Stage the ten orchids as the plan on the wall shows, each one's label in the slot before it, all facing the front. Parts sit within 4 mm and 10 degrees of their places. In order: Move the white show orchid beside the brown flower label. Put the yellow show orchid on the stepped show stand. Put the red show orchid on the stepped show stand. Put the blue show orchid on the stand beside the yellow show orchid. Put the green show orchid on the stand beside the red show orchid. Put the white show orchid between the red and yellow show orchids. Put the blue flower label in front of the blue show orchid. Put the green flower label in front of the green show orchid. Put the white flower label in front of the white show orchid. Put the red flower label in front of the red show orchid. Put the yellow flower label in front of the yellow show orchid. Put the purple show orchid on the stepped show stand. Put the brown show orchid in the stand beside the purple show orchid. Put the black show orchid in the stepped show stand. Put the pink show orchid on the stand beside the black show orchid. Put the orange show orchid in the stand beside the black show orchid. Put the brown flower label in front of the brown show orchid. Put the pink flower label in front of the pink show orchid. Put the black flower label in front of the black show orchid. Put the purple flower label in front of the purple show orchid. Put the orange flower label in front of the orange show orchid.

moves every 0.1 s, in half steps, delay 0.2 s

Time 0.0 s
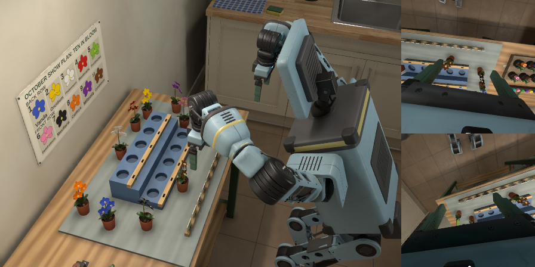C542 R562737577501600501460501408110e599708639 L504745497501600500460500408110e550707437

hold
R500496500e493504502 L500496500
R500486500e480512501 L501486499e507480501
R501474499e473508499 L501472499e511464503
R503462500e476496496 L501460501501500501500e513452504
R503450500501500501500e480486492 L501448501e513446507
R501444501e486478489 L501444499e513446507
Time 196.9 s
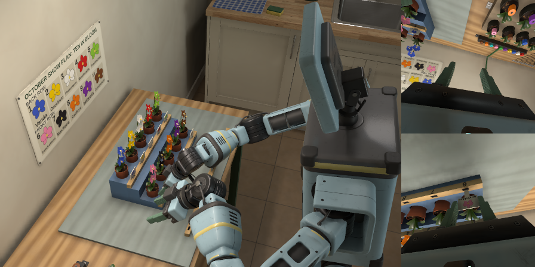C542 R470806512452587514472500404046e555763553 L469750443427567516478500402058e529723360

R500522500
R500514500
hold
hold
R500500500500500500507
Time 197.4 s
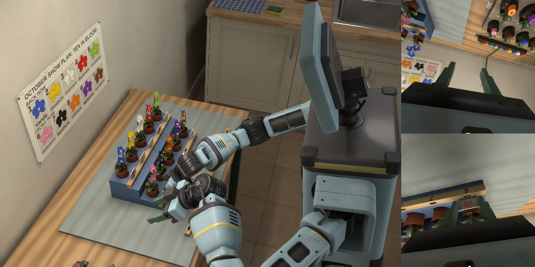C542 R470810512452587514472500404046e556764552 L469750443427567516478500402058e529723360

hold
R500500500
hold
R501496499
R513476495
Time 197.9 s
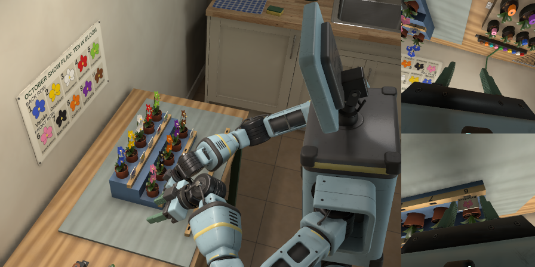C542 R470810511452587514472500404053e556764552 L469750443427567516478500402058e529723360

R529452492
R552440491
R575442491501502501500
R593460489e522518538
R603482484e529524533
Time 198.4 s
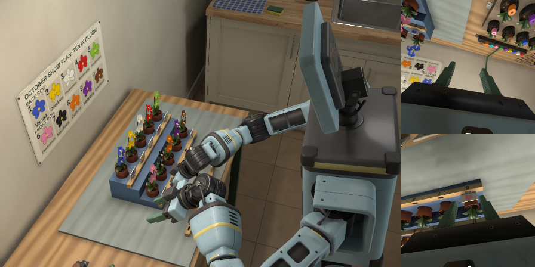C542 R481798510451586515472500404053e558765558 L469750443427567516478500402058e529723360

R606504481e536532523
R600518482e539536514
R577536485500500497500e534534510
R548542490500498497500
R523526497
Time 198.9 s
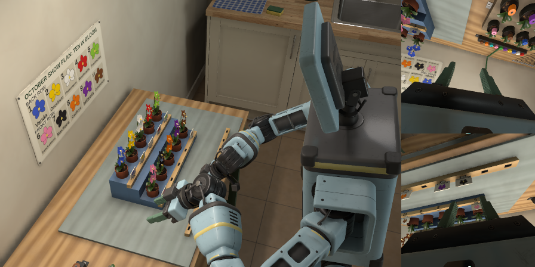C542 R507799506452586514472500404053e567773564 L469750443428567516478500402058e529723360

hold
R500502500
hold
hold
hold
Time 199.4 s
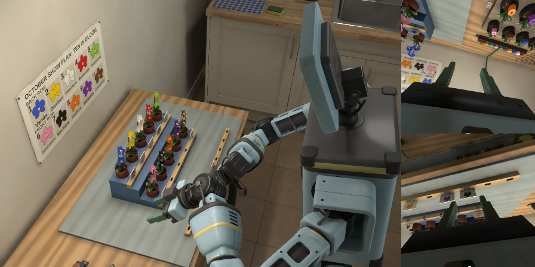C542 R510803505452587514472500404053e569775564 L469750443427567516478500402058e529723360

R490520505
R480538506
R479544508
R480536506
R486528506
R490518505
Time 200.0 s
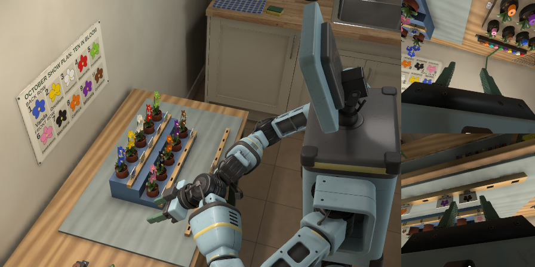C542 R505811507452587514472500404053e571777564 L469750443428567516478500402058e529723360

R494510503
hold
hold
R500500500500500500491
hold
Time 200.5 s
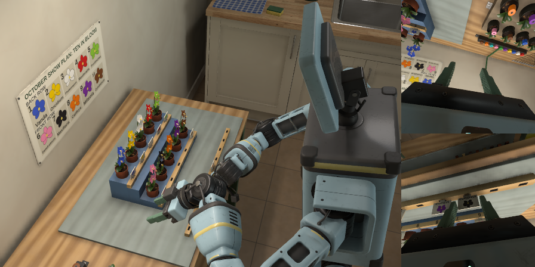C542 R504814507452587514472500404053e571777564 L469750443427567516478500402058e529723360

hold
hold
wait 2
R501474499
R497450500
R486440509e476474508
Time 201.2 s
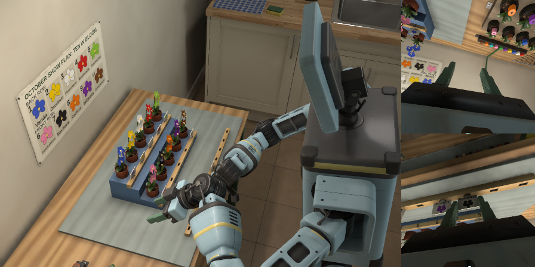C542 R504812507452587514472500404046e571777564 L469750443428567516478500402058e529723360

R474444522500502500500
R453452541
R438464557
R431476564500498500500
R431486567
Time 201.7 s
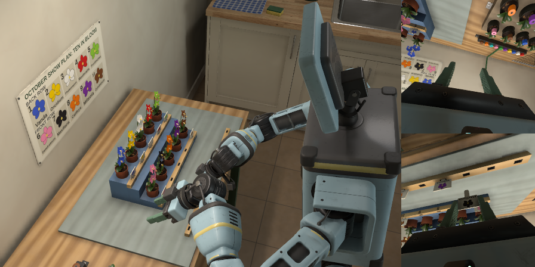C542 R494798515452587515471501404046e565769568 L469750443427567516478500402058e529723360

R433500566e492474523
R438512563e493478519
R456524547
R475530526
R489522512
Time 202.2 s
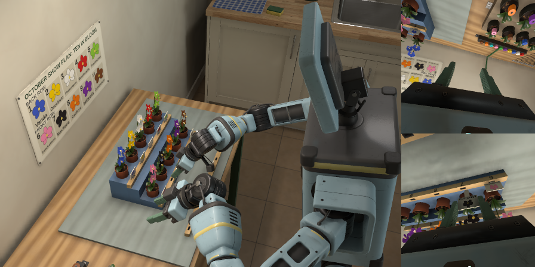C542 R478798531452587514472501404046e563763572 L469750443427567516478500402058e529723360

hold
hold
hold
R500510500
R499522499
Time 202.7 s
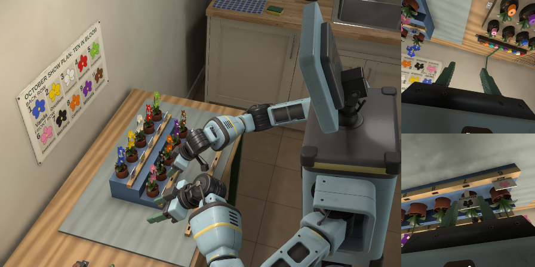C542 R476802533452587514472500404046e563764572 L469750443427567516478500402058e529723360

R500526497
R501526499
R500524500
R500522500
R500514500
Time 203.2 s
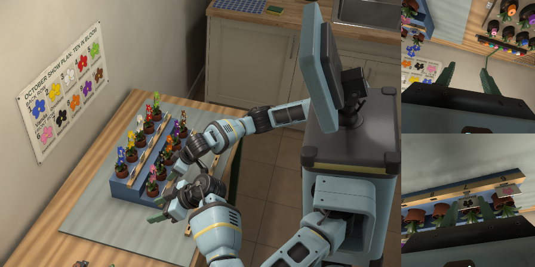C542 R476809533452587514472500404046e564766571 L469750443427567516478500402058e529723360

hold
hold
R500504500499500499507
hold
hold
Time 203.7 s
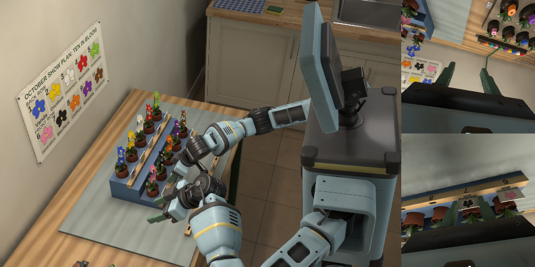C542 R476810533452587514472500404052e565767571 L469750443427567516478500402058e529723360

hold
R507484496
R520462494
R541444489
R563440483501502501500e513494526
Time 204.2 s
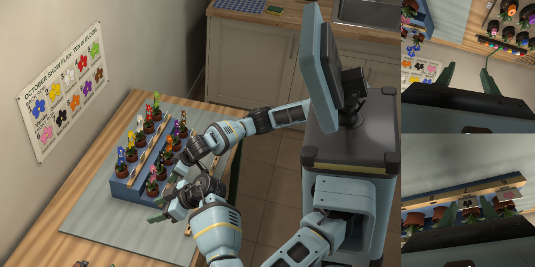C542 R479805532452587514472500404053e565767572 L469750443427567516478500402058e529723360

R580450476e519502526
R593470472501502501500e527514520
R600496467e532526513
R599510465
R585528468500500497500
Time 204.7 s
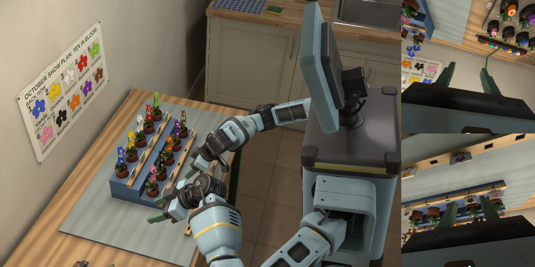C542 R500796526451586515471500404053e571769578 L469750443427567516478500402058e529723360

R559538476500498497500
R534534485
R514518494
R501504499499500499500
hold
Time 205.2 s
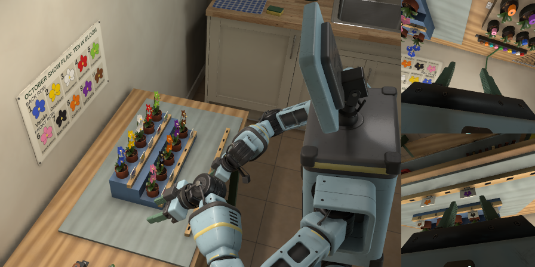C542 R514803520452586514472500404053e577775577 L469750443427567516478500402058e529723360

hold
R489520503
R479538508
R478544509
R479536508
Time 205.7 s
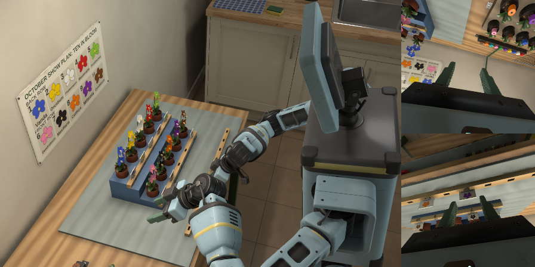C542 R512807521452587514472500404053e578776577 L469750443427567516478500402058e529723360

R485528505
R492518503e499498501
R496510502
hold
hold
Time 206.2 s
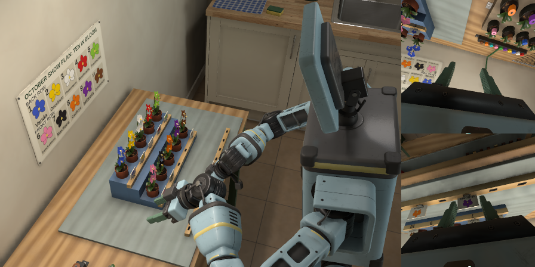C542 R508814522452587514472500404053e579776577 L469750443427567516478500402058e529723360

R500498500500500500491
hold
hold
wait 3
R500474500
R500450503
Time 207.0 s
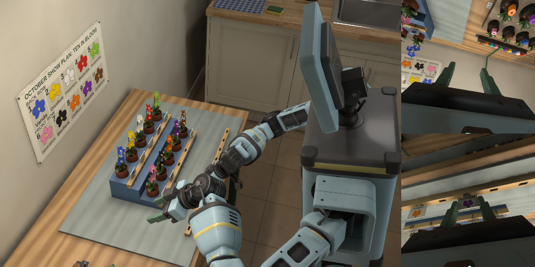C542 R508814522452587514472500404046e578776577 L469750443427567516478500402058e529723360

R495444520
R491452544
R481460573
R472470591e517464558
R466478600e520462557
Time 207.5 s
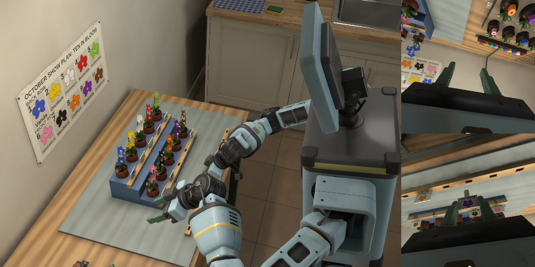C542 R506801531452587514472500404046e578771583 L469750443427567516478500402058e529723360

R462482602e521466550
R462490599e520472543
R459492599
R460502600
R462510596
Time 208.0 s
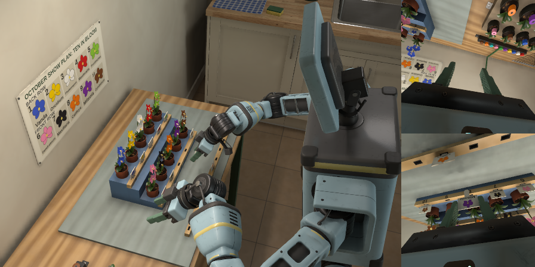C542 R495797558453587514472500404046e582762596 L469750443428567516478500402058e529723360

R471522574
R483530550
R492522523
hold
hold
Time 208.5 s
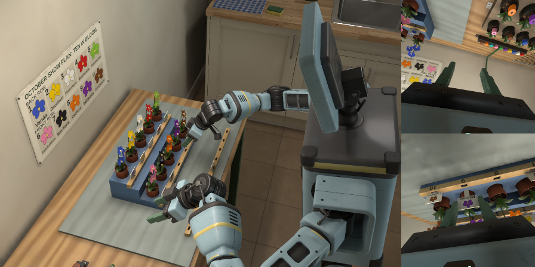C542 R489802575453587514472500404046e585760599 L469750443428567516478500402058e529723360

hold
R500500500
hold
R500506500
R500514497
R501522496
R501524499
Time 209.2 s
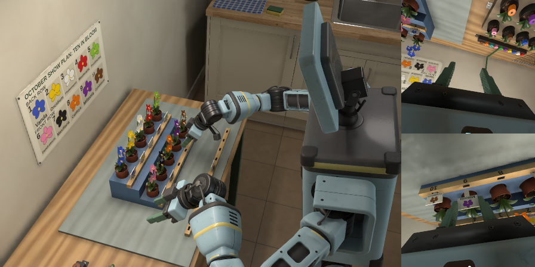C542 R488803575453587514472500404046e585761598 L469750443427567516478500402058e529723360

R500526500
R500526500
R500520500
hold
hold
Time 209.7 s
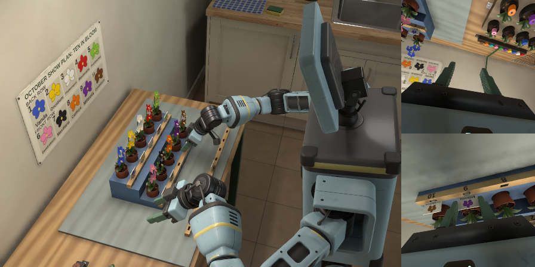C542 R488810575453587514472500404046e586763597 L469750443428567516478500402058e529723360

hold
R500500500500500500507
hold
hold
hold
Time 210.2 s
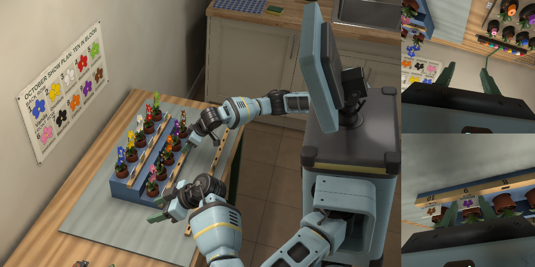C542 R488810574452587514472500404053e586764597 L469750443427567516478500402058e529723360

R507488498
R517470494
R531456488e515484519
R540454478500502503500e519484521
R553460467
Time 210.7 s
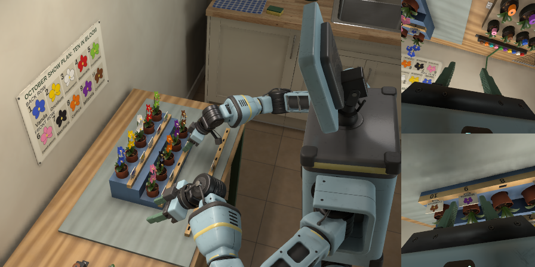C542 R493803573452587514472500404053e588762600 L469750443427567516478500402058e529723360

R565472454500502500500
R571478446
R572486441500500500500
R570500440500498500500
R568514440
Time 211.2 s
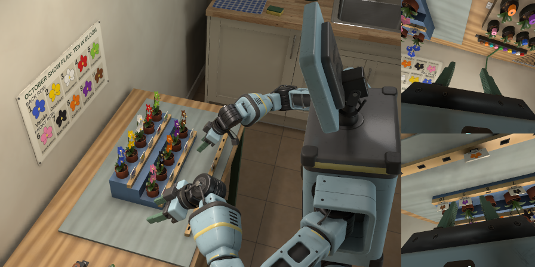C542 R510797561451586515471500404053e594762603 L469750443427567516478500402058e529723360

R557526449500498497500e513520493
R537534464e510516493
R521530481
hold
hold
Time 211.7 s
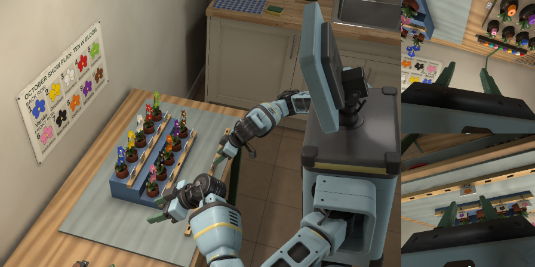C542 R523803550452587514472500404053e598767601 L469750443427567516478500402058e529723360

hold
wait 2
R489520503
R479538508
R478544509
R480538506
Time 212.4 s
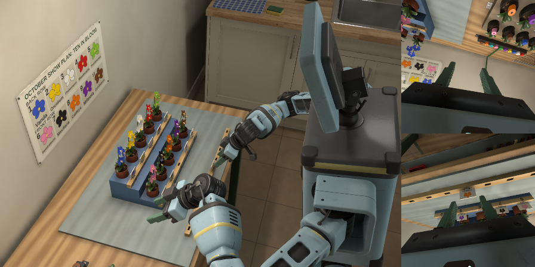C542 R521807550452587514472500404053e598768600 L469750443427567516478500402058e529723360

R486528503
R492518503
R494508503
hold
hold
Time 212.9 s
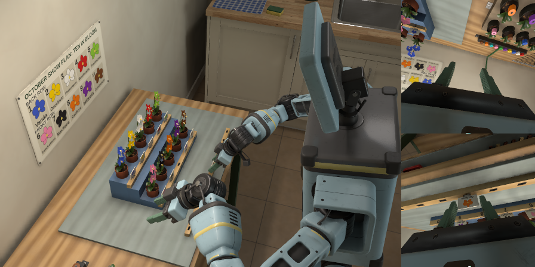C542 R517814552452587514472500404053e598770598 L469750443427567516478500402058e529723360

R500500500500500500491
hold
hold
hold
hold
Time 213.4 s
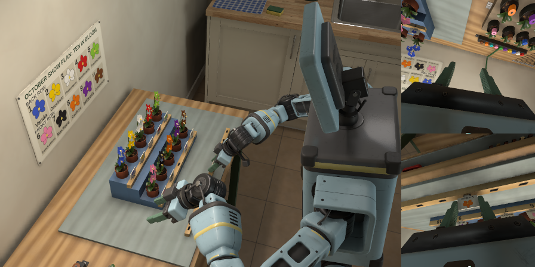C542 R517814552452587514472500404046e598770598 L469750443427567516478500402058e529723360

hold
R501472499
R496444499
R473434502
R448442506e452478496
R421454508e439476486
R403466507
